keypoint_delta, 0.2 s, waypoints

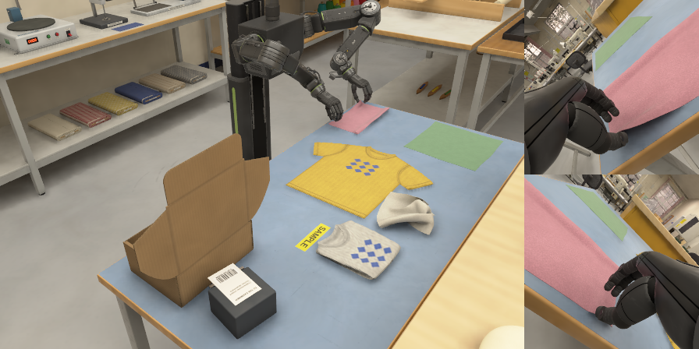R 270 855 1729, 18 97 -16, 74 -24 -63, 23, tips 13 22 104, 17 57 105, 4 57 105, -10 57 102, -23 59 92. L 409 855 1891, 18 97 -15, -74 24 63, 23, tips 13 -21 104, 17 -57 105, 3 -57 105, -10 -57 102, -23 -59 92. Base. Camera 882, -2 55 84, 100 4 0

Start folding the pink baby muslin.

R503474489498498504490506520t501506499i500498499m500500500r500499500l500499500 L500485505503499497497501503t500498500i500502500m500501500r500501500l500501500 B500500500
